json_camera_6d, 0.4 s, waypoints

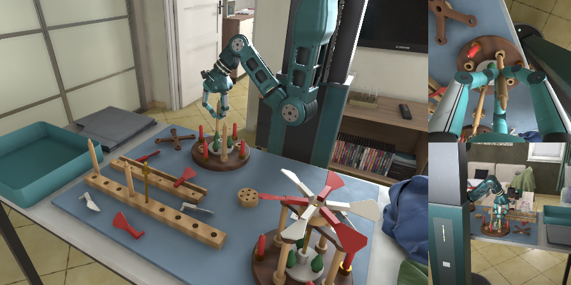R 13 -101 994, 0 86 51, 100 -3 5, 8, tips 0 -10 151, 12 7 152, -11 6 152. Base. Camera 566, 1 -86 -52
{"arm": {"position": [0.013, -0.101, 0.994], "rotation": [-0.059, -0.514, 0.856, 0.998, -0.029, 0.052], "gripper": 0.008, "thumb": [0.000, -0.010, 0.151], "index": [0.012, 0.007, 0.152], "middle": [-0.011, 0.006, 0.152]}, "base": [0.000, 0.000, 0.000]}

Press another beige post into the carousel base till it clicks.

{"arm": {"position": [0.012, -0.093, 1.000], "rotation": [-0.059, -0.528, 0.847, 0.998, -0.060, 0.032], "gripper": 0.000, "thumb": [0.000, 0.005, 0.143], "index": [-0.008, -0.005, 0.139], "middle": [0.009, -0.005, 0.138]}, "base": [0.000, 0.000, 0.000]}
